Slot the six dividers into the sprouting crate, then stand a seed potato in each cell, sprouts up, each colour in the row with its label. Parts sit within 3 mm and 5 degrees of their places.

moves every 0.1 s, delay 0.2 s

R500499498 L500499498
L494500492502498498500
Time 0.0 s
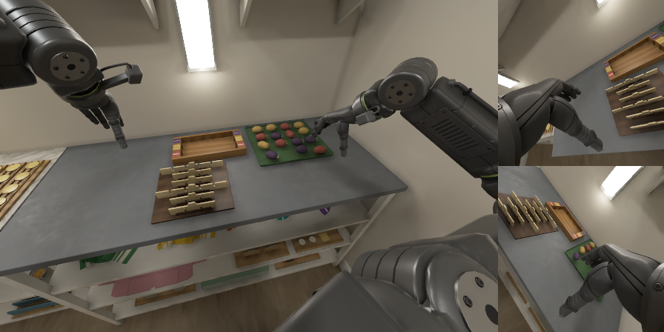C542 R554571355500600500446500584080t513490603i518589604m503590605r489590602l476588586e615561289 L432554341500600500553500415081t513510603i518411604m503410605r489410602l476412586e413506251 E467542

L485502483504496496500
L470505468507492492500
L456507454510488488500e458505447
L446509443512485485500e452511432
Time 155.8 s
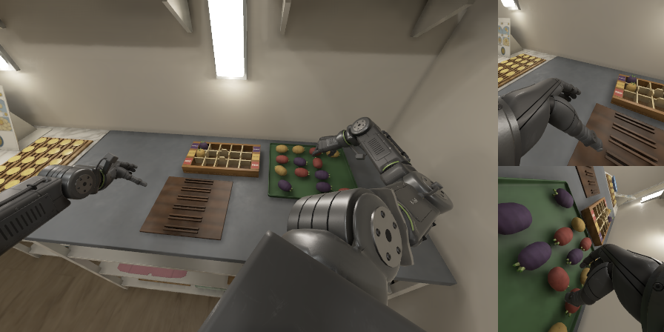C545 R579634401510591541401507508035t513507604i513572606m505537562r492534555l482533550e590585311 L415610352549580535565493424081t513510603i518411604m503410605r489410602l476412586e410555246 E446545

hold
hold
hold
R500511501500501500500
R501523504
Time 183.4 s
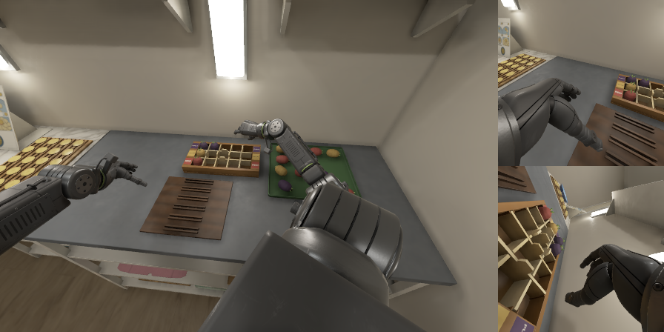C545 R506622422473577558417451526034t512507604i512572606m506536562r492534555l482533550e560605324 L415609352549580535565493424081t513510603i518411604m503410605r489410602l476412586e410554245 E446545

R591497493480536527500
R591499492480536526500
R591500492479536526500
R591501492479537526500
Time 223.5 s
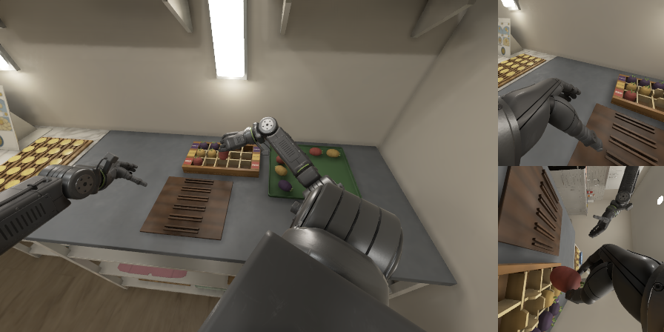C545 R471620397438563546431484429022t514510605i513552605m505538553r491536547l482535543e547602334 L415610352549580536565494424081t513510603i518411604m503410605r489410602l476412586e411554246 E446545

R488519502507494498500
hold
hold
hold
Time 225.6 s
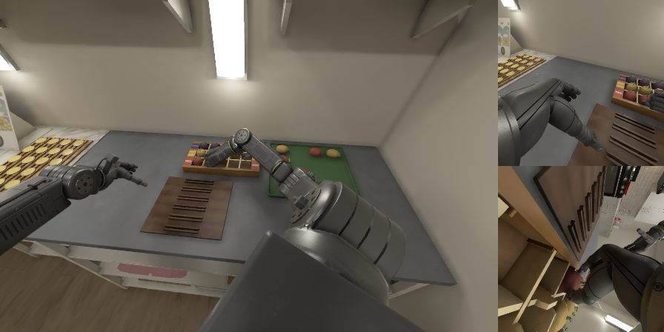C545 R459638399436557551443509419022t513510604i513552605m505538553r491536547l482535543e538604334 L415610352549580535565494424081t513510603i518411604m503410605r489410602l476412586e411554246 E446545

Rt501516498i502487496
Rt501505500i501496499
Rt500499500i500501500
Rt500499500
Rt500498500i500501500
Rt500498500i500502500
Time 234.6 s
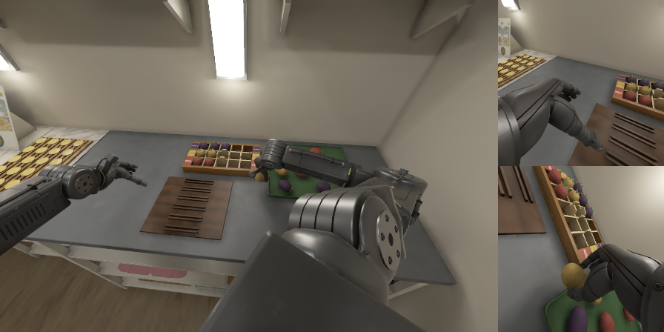C545 R510636371517599501458507590022t513515604i513562605m505537553r492535548l482534544e583584322 L415610353549580535565494424081t513510603i518411604m503410605r489410602l476412586e411555246 E446545

R491522493e493506504
hold
R499504498
hold
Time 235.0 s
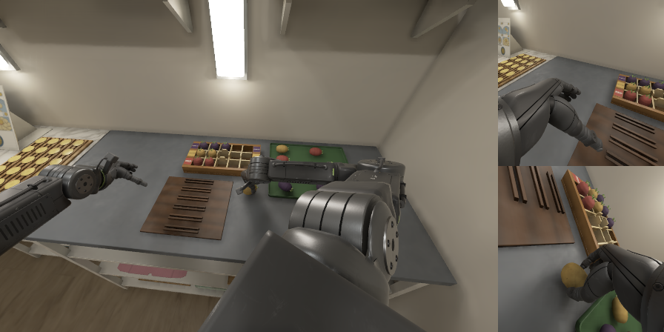C545 R503645366516599501453507588022t514515604i513562605m505537553r491535547l482535543e579586325 L415610353549580535565494424081t513510603i518411604m503410605r489410602l476412586e411554246 E446545

hold
hold
hold
hold
R501499499t501521495r500501500
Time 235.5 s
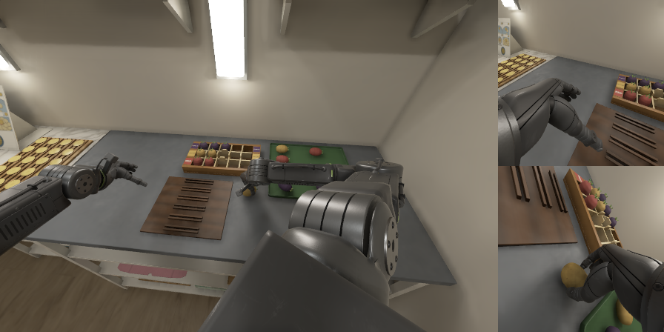C545 R503646367516599500452507588022t514515604i513562605m505537553r491536547l482535543e579586325 L415610353549580535565494424081t513510603i518411604m503410605r489410602l476412586e411555246 E446545

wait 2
R501499499t500511498i500490498
Rt501500500i500499500r500499500
Rt500499500i500501500
Rt500499500i501501500
Rt500499500i501502500
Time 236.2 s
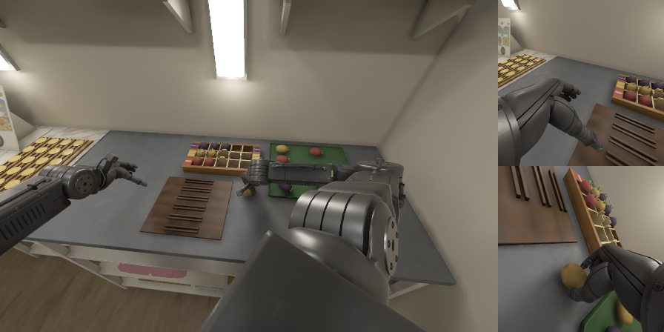C545 R503646367516599500452507588025t515513605i513564606m505537553r491535547l482535543e579586325 L415610353549580535565493424081t513510603i518411604m503410605r489410602l476412586e411555246 E446545

Rt500498500i501502500
Rt499493500i500508500m500499504r500500502l500500502
Ri499507500m500500505r500499503l500499503
Rt499496500m500500506r500498504l500498505
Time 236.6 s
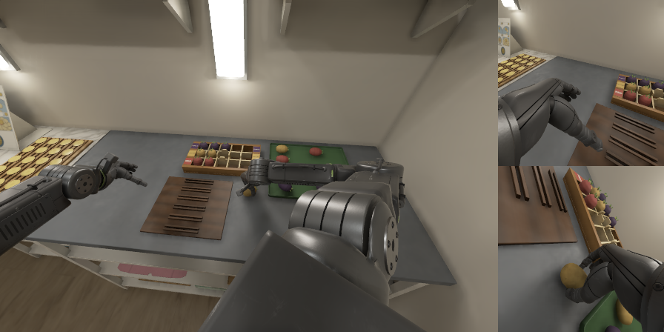C545 R503646367516599500452507588029t514510605i514568606m505537554r491535548l482535543e579586325 L415610353549580535565494424081t513510603i518411604m503410605r489410602l476412586e411555246 E446545

Rm500500505r500499505
Rt499500500m500500504l500500502
Rt499500500r500501503l501500501
R502499499497501506500r500500502l501500501
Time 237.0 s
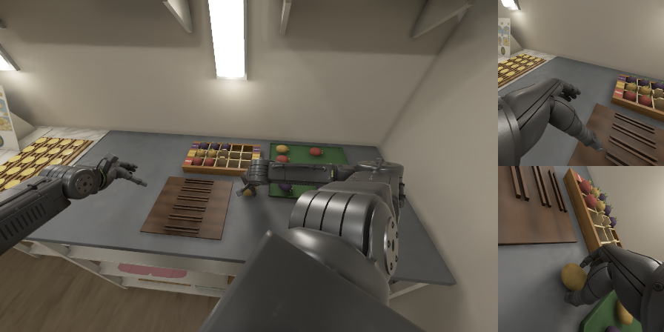C545 R503646367516599500452507588036t513506605i513572606m505537561r491534554l481533548e579586325 L415610353549580535565494424081t513510603i518411604m503410605r489410602l476412586e411555246 E446545

R505500500490502516500m500500501
R508501502483504527500l500500501
R510501503479505534500l500500501
R511501505478506537500
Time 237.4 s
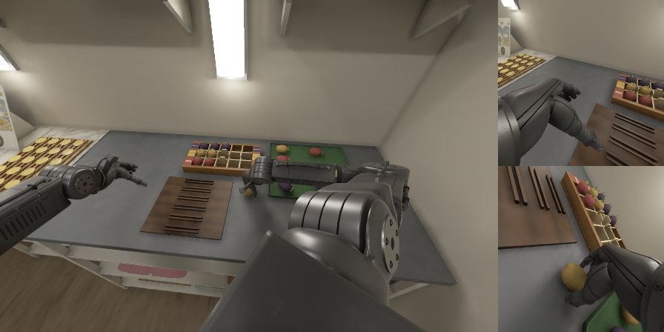C545 R504647366501600490453509588036t513506605i513572606m505537562r492534555l482533549e583586321 L415610353549579535565493424081t513510603i518411604m503410605r489410602l476412586e411555246 E446545

R511501506478507538500
R511501507478508537500e506509483
R511502507479508536500e497528477
R507501504483506529500
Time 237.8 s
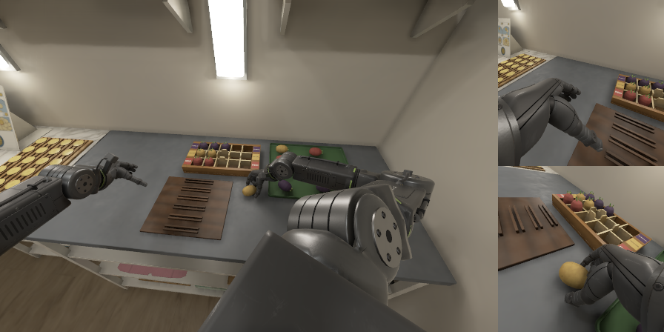C545 R506647367459585466454513588036t513506605i513572606m505537562r492533555l482533550e588586313 L415610353549580536565494424081t513510603i518411604m503410605r489410602l476412586e410555246 E446545

R503500501490503519500
hold
hold
hold
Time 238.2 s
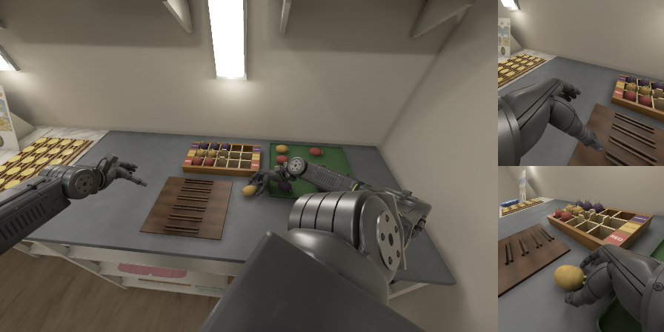C545 R507647369437565458455514588036t513506605i513572606m505537562r492533555l482533550e586595308 L415609353549580536565494424081t513510603i518411604m503410605r489410602l476412586e410555246 E446545

R500499498
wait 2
Rt500504500i500496500
hold
Rt500504500i500496500
Rt500504500i500496500
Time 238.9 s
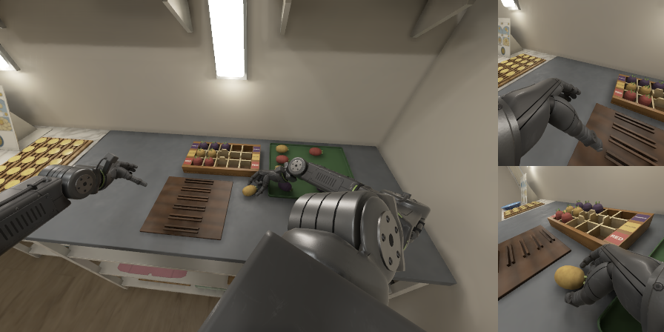C545 R507647369437565458455514588032t513509605i513569606m505537562r492533555l482533550e586595307 L415610353549580535565494424081t513510603i518411604m503410605r489410602l476412586e410555246 E446545

Rt500504500i500495500
Rt500504500i500495500
Rt500504500i500495500
Rt500504500i500495500
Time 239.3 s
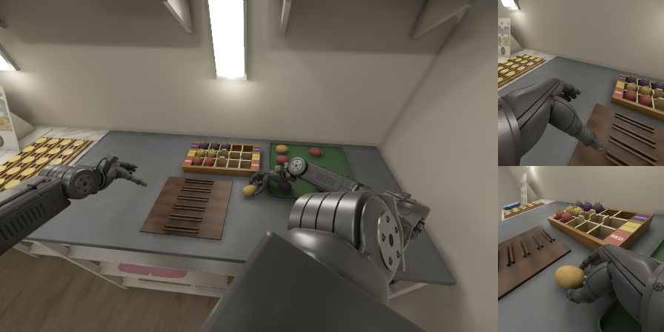C545 R507647369437565458455514588025t513513605i513564606m505537562r492533555l482533550e586595307 L415610353549580535565494424081t513510603i518411604m503410605r489410602l476412586e410555246 E446545

Rt500504500i500499500
Rt500505499i500494499
Rt500509498i501490498m500500497r500500498l500500498
Rt500511498i501487497l501500498
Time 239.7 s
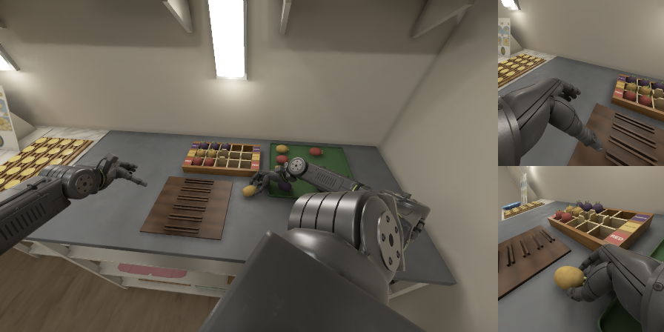C545 R507647369437565458455514588022t513515605i513563606m505537562r492533555l482533550e586595307 L415610353549580535565494424081t513510603i518411604m503410605r489410602l476412586e410555246 E446545

Rt501512498i502487497r500500497
Rt501513498m500500497l501501498
Ri501487498r500500498
Ri501487497m500500497r500500498l500500498
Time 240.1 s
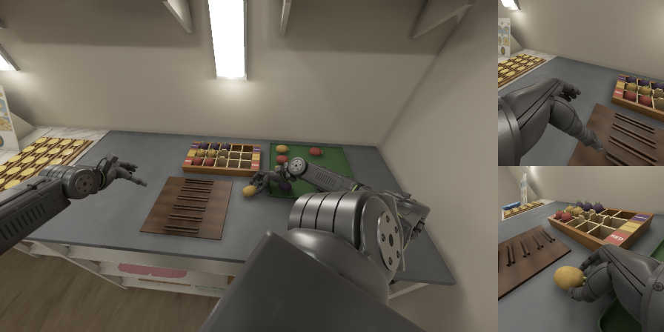C545 R507647369437565458455514588020t512516604i513561605m506537559r492533553l483533547e586595307 L415610353549580535565493424081t513510603i518411604m503410605r489410602l476412586e410555246 E446545

R500494498t501514497i501486497m500500497r500500498l500500498
R500486498r500500498
R499473500503498500500m500500498r500500498l500500498
R496458504506495499500t502515497i503485497m500500498r500501498
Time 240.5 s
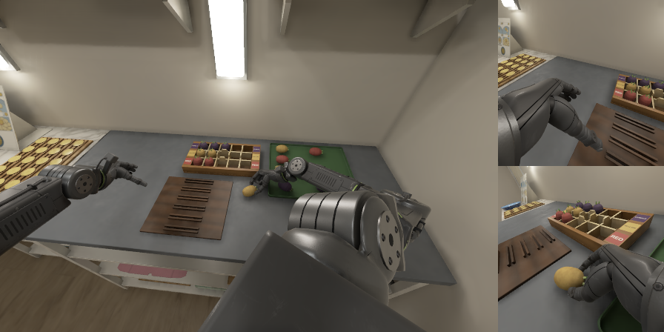C545 R507646368437565458455514588020t512516604i512560605m506537555r492533550l482534545e586594307 L415610353549580535565493424081t513510603i518411604m503410605r489410602l476412586e411555246 E446545

R491453510514489498500t502517496i503484496m500501498l500501499
R484459518523481497500t502519496i503482495r500501499l500501499e493488524
R478469524530475496500t502520495i502481494r500501499e485494530
R476477527534472496500t502521495i503479494l500501499e479498532
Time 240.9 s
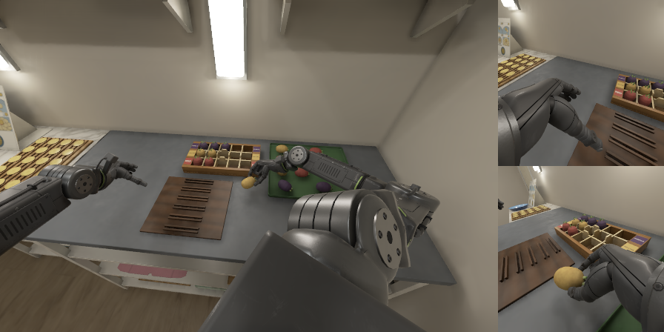C545 R503631373445574462443500582020t513516604i513560605m506538553r492534548l482535543e587589312 L415609353549580536565494424081t513510603i518411604m503410605r489410602l476412586e410555246 E446545

R476482527536471496500r500501499e477499531
R477484526536471496500
R477485526536471496500
R477486526537472496500
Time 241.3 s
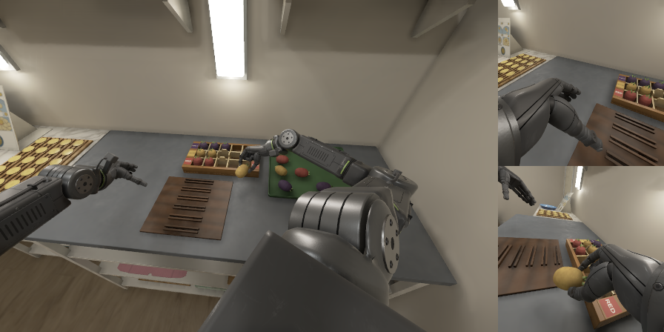C545 R497626382458588477421477557020t512516605i514559606m506538553r492535547l482535543e580588322 L415610352549580535565493424081t513510603i518411604m503410605r489410602l476412586e411555246 E446545

R477487526537472496500
R477488525537472496500
R477489525536471495500
R478490525536471495500
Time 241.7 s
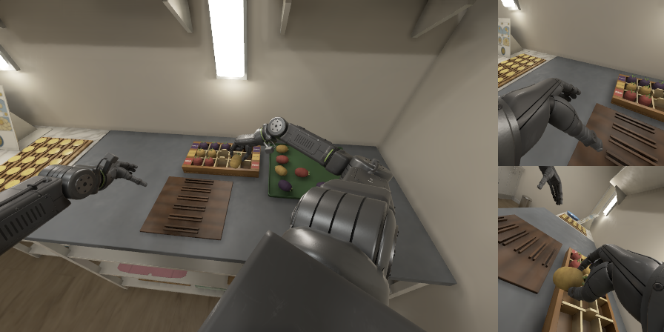C545 R489623392467594504407466515020t512516605i515559606m506538553r492535547l482535542e571588331 L415610352549580536565494424081t513510603i518411604m503410605r489410602l476412586e411554246 E446545

R478491526537471495500t504522495i501480494r499501500
R478492526537471496500
R479495525536472496500
R479500525535472496500
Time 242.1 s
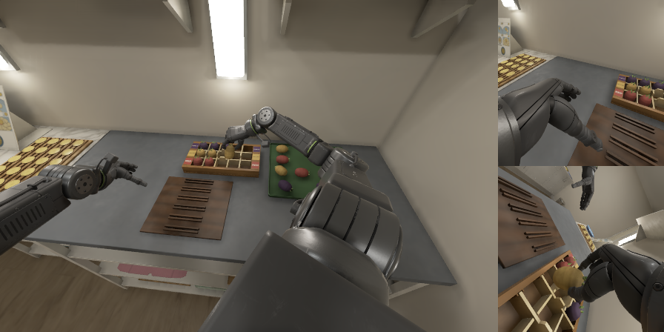C545 R481620404465587534409478464019t514517605i513560606m506538553r491536547l482535542e560588338 L415610352549580536565494424081t513510603i518411604m503410605r489410602l476412586e411554245 E446545

R483508521530476496500
R487518514522483497500
R493520507513490498500
R497514502507496499500
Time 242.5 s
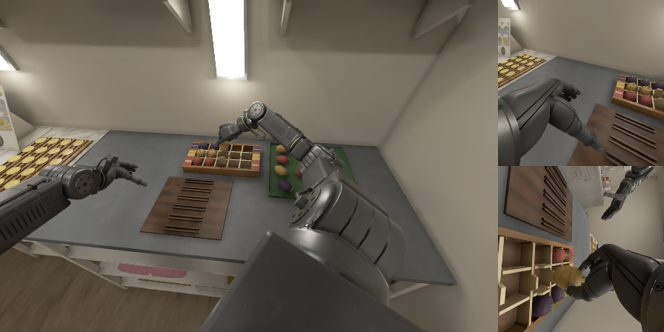C545 R475622411458576550421496439019t514517605i513560606m506538553r491536547l482535542e548590342 L415610352549580535565493424081t513510603i518411604m503410605r489410602l476412586e411554245 E446545

R499505499503499500500t500521494
R501501498
hold
hold
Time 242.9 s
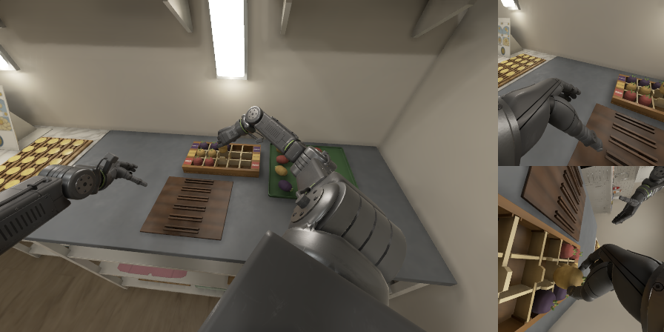C545 R474626412456573552423500436019t514517605i513560606m506538553r491536547l482535542e546591341 L415610352549580535565494424081t513510603i518411604m503410605r489410602l476412586e411554245 E446545

hold
hold
R500508498500500502500
R501517498500500503500
R501526498
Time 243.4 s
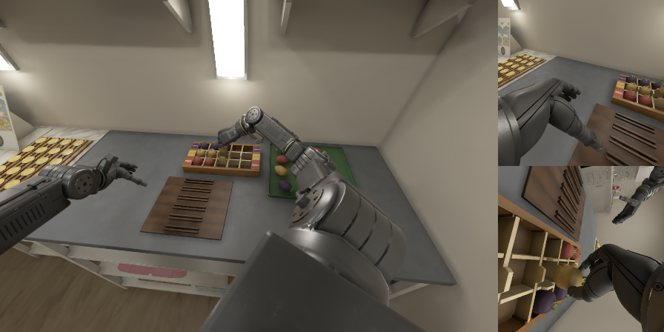C545 R474627412456573552423500436019t513517605i513560606m506538553r491536547l482535542e546592341 L415610352549580535565493424081t513510603i518411604m503410605r489410602l476412586e411554245 E446545

R500528498
R500524498
R500517498
R500509498
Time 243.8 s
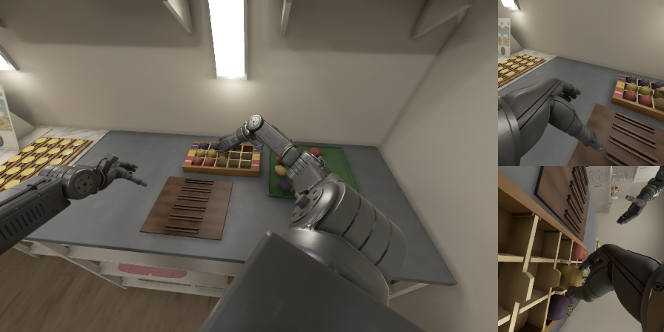C545 R474637412454572552423498436019t513517605i513560606m506538553r491536547l482535542e543595340 L415610352549580535565493424081t513510603i518411604m503410605r489410602l476412586e411554245 E446545

hold
hold
R501499498
hold
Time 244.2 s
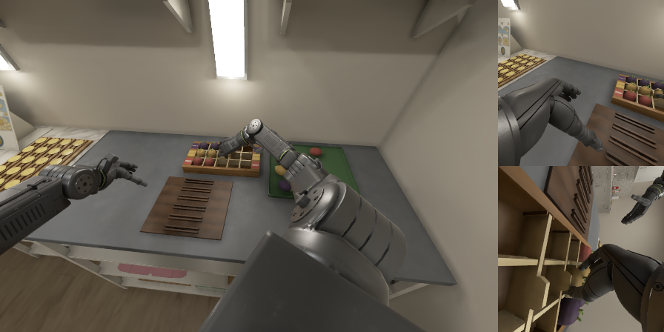C545 R474638412455572552423498436019t513517605i513560606m506538553r491536547l482535542e542596339 L415610352549580535565494424081t513510603i518411604m503410605r489410602l476412586e411554245 E446545

hold
Rt501511498i501489498
Rt501500500i500499500
Rt500499500i500501500
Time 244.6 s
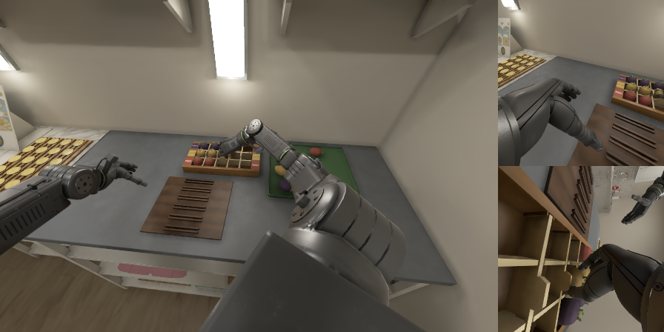C545 R474639412455572552423498436020t513516605i513561606m506538553r491536547l482535542e542596339 L415610352549580535565493424081t513510603i518411604m503410605r489410602l476412586e411554246 E446545

Rt500499500i500501500
Rt500499500i500502500
Rt500498500i500502500
Rt500492500i500508500m500499504r500498502l500499503
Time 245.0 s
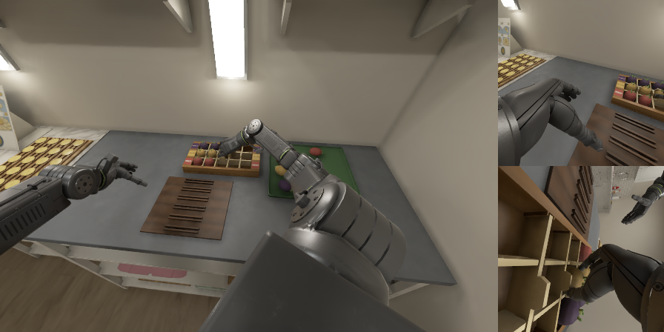C545 R474639412455572552423498436024t513514605i513563606m506538553r491536547l482535542e542596339 L415610352549580535565493424081t513510603i518411604m503410605r489410602l476412586e411554246 E446545

Ri500509500m500498506r500499503
Ri500506500m500499506r500498506l501498505
Rm500500505l500499502
R500492498m500500504r500500503l501498503
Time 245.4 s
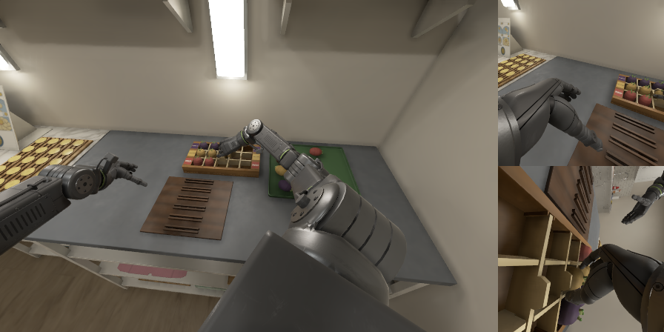C545 R474639412455572552423498436034t513507605i513571606m506536559r491534552l482533547e542596339 L415610352549580535565493424081t513510603i518411604m503410605r489410602l476412586e411554245 E446545

R500480498r500500502l501499502
R509469497496505502500
R523463494488512506500t500501500r500500502l500500501e534490497
R537466490480520510500
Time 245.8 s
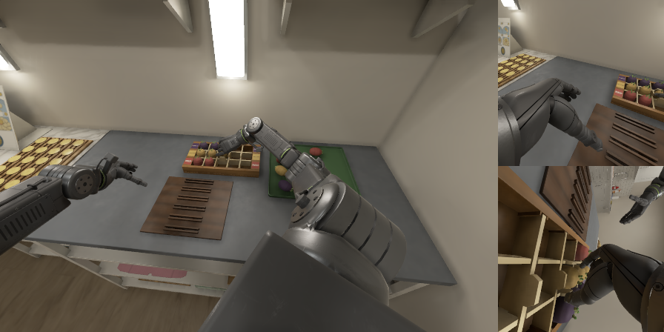C545 R475634412455573552422497437035t513506605i513571606m506536562r491534554l482532549e544595340 L415610352549580535565493424081t513510603i518411604m503410605r489410602l476412586e411554245 E446545

R548476487474526513500
R553486486470529514500l500501501
R556491486469531515500
R557494486468531515500
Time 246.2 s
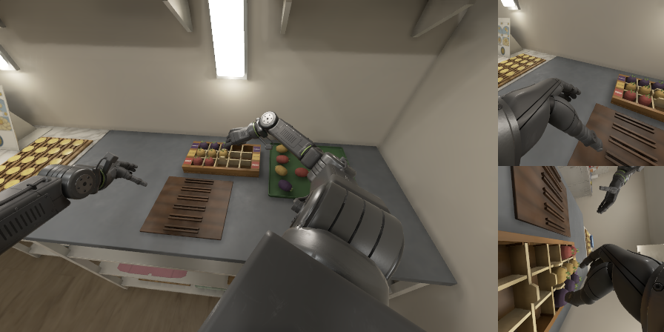C545 R489625409458580544411473464034t513507605i513571606m506536562r491534556l482532550e561593334 L415609352549580535565494424081t513510603i518411604m503410605r489410602l476412586e410554245 E446545

R558496486468531515500
R559497487468531515500l501500500
R560498487468532514500e534498465
R560499487468532514500e533495465
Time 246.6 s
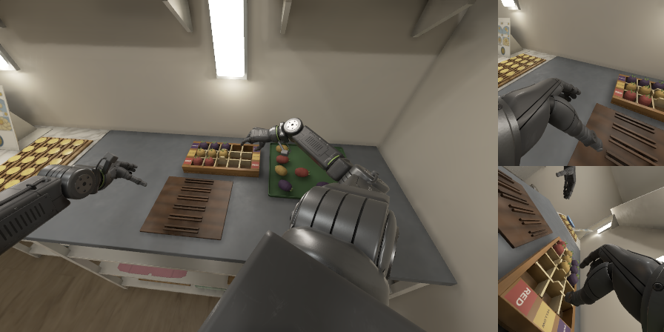C545 R510624403456586526415451518034t513507605i513571606m506536562r491534556l482533550e575594323 L415609352549579535565493424081t513510603i518411604m503410605r489410602l476412586e410554246 E446545

R559499486468532514500e531492465
R559501486468532515500e528491466
R560502486468532515500
R560504486468532515500
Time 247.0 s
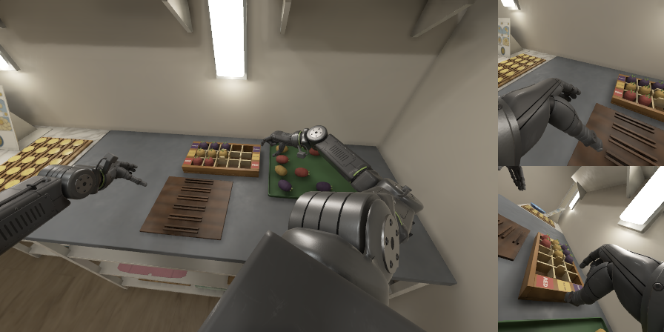C545 R527624399450585513434452559034t513507605i513571606m506536562r491534556l482533550e586592310 L415609352549579535565493424081t513510603i518411604m503410605r489410602l476412586e410555246 E446545

R560504486468532514500e518492469
R560505486468532514500e512499470
R560506486469532514500e507505471
R559509485469532514500e502510474
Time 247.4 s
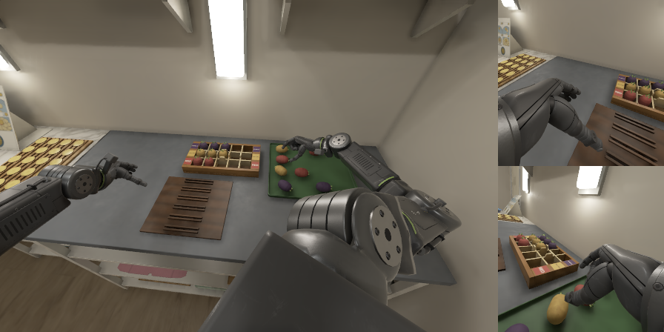C545 R549625394437577502474477594034t513507605i513571606m506536562r491534556l482533550e592589300 L415610353549580536565494424081t513510603i518411604m503410605r489410602l476412586e410555246 E446545

R556513485469531514500e499512479
R546520487474526512500e497511486
R529527490482518508500
R513526494490510504500
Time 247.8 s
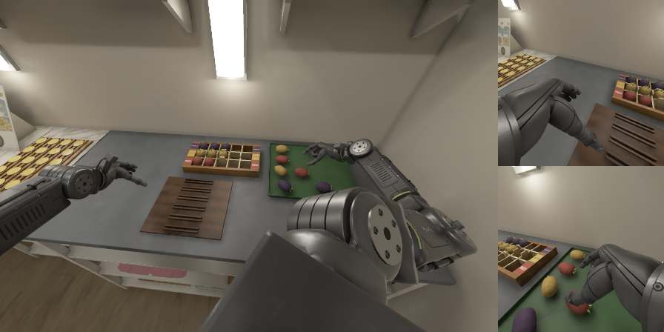C545 R566630390426567501508508599034t513507605i513571606m506536562r491534556l482533550e593593292 L415609353549580536565494424081t513510603i518411604m503410605r489410602l476412586e410555246 E446545

R504517497
hold
hold
hold
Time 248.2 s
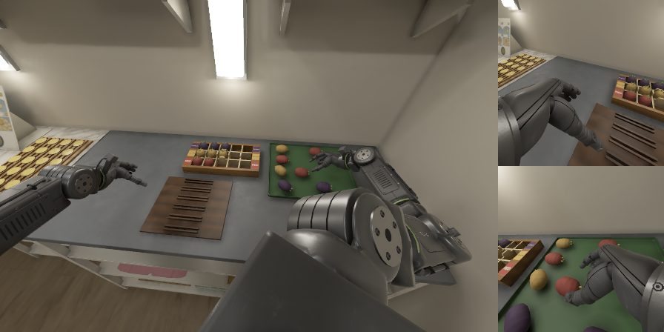C545 R568635389424565502514514598034t513507605i513571606m506536562r491534556l482533550e591595291 L415610353549580535565493424081t513510603i518411604m503410605r489410602l476412586e410555246 E446545

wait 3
R497506498
R494513498
R491520498
R490523499
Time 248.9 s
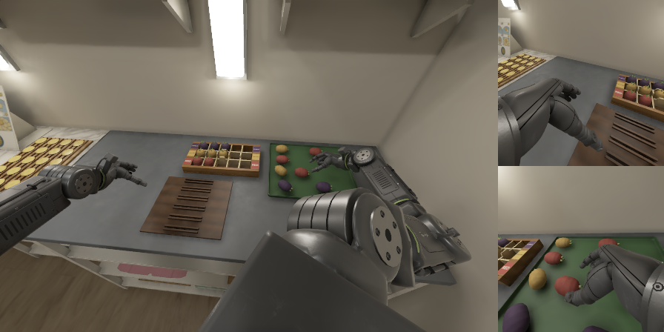C545 R567637389424565502514514598034t513507605i513571606m506536562r491534556l482533550e591596291 L415609353549580536565494424081t513510603i518411604m503410605r489410602l476412586e410555246 E446545

R491521499
R492517499
R495510498
hold
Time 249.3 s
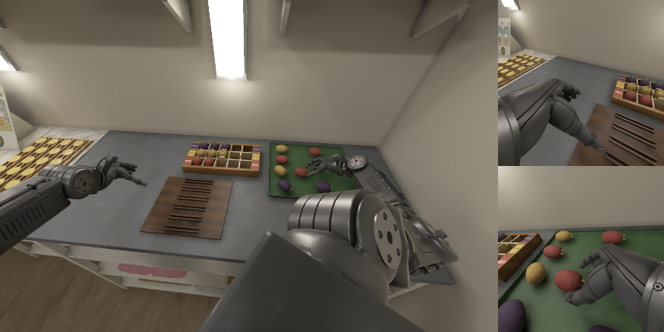C545 R564644389424565502514514598034t513507605i513571606m506536562r491534556l482533550e588599292 L415609353549580535565494424081t513510603i518411604m503410605r489410602l476412586e410555246 E446545

R500501499
hold
hold
hold
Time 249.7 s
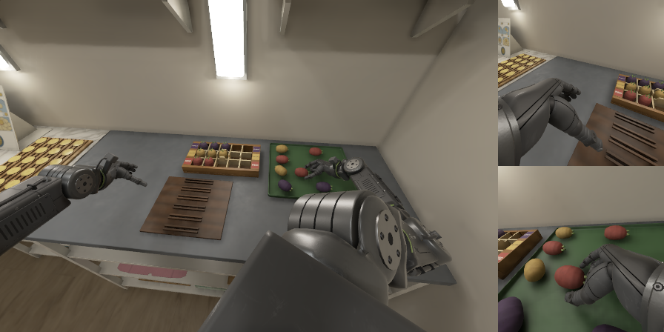C545 R563646389424565502514514598034t513507605i513571606m506536562r491534556l482533550e587600292 L415609353549580536565494424081t513510603i518411604m503410605r489410602l476412586e410555246 E446545

Rt500504500i500498500
hold
Rt500504500
Rt500504500i500498500
Rt500504500
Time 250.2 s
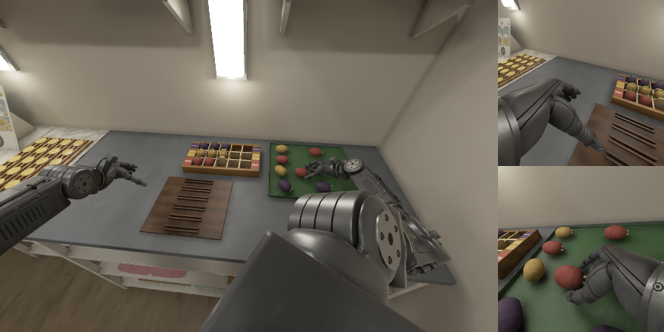C545 R563646389424565502514514598028t513512605i513569606m506536562r491534556l482533550e587600292 L415609353549580535565494424081t513510603i518411604m503410605r489410602l476412586e410555246 E446545

Rt500504500i500497500
Rt500504500i500497500
Rt500504500i500496500
Rt500504500i500494500
Rt500504500i500493500
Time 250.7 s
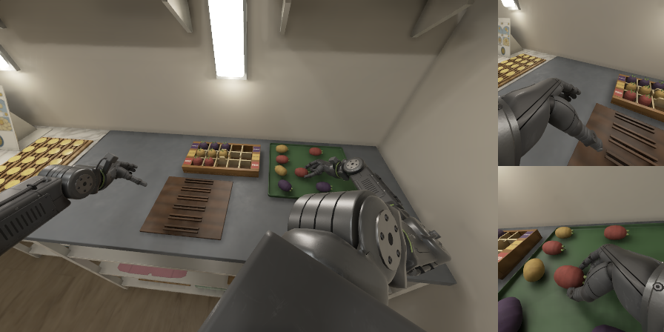C545 R563646389424565502514514598022t513516605i513566606m506536562r491534556l482533550e587600292 L415609353549580536565494424081t513510603i518411604m503410605r489410602l476412586e410555246 E446545

Rt499503499i500495499
Rt500509498i501490498m500500499r500500498l500500499
Rt501516496i502484496m500500497l500500498
Rt502519495i502483495r500500497
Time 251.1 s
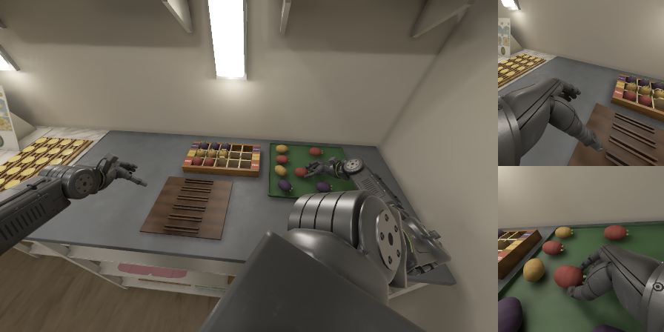C545 R563646389424565502514514598020t513517605i513562606m506536562r491534555l482533550e587600292 L415609353549580535565494424081t513510603i518411604m503410605r489410602l476412586e410555246 E446545

Rt502520495i502482495m500500497l501500498
Ri502482495m500500497r500500498l501500498
Rr500500498
Rt502520494i503481495m500500497r500500498l500500498
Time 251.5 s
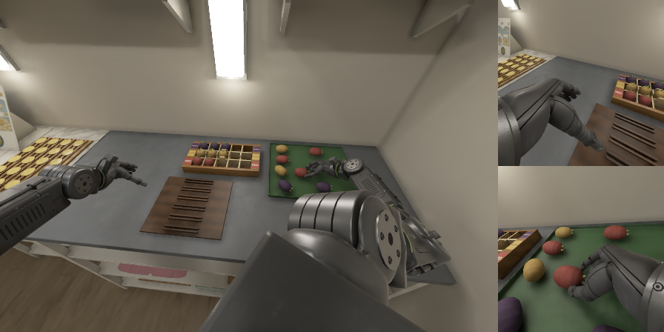C545 R563646389424565502514514598018t513518604i512561605m506536558r491534553l482533547e587600292 L415609353549580535565494424081t513510603i518411604m503410605r489410602l476412586e410555246 E446545

R500494498t502521494r500500498
R500485498m500500497r500500498l500500498
R497471499502497499500r500501498
R490456500506493498500
